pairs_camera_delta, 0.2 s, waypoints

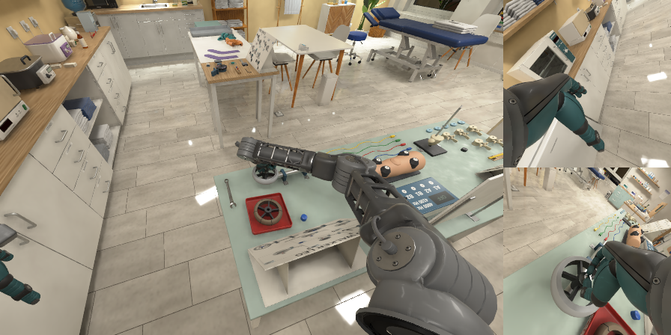R 67 16 908, -1 68 73, 85 -38 36, 2, tips 17 35 106, 18 58 107, 7 45 63, -10 42 56. L -409 191 338, 0 68 73, 86 37 -35, 96, tips 15 12 123, 21 -106 124, 4 -106 125, -13 -107 122. Head -60 47. Camera 767, 0 -68 -73

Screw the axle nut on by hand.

R: position x=+1 y=+1 z=-1 rotation rx=-0.5 ry=+7.9 rz=+7.0 grip=-1 thumb thumb_x=+2 thumb_y=+6 thumb_z=-2 index index_x=+1 index_y=-3 index_z=-2 middle middle_x=+0 middle_y=+0 middle_z=+0 ring ring_x=+0 ring_y=+1 ring_z=-1 | L: position x=+1 y=-1 z=+0 rotation rx=+0.1 ry=+0.0 rz=-0.1 | head pan=+0.2 tilt=+0.0
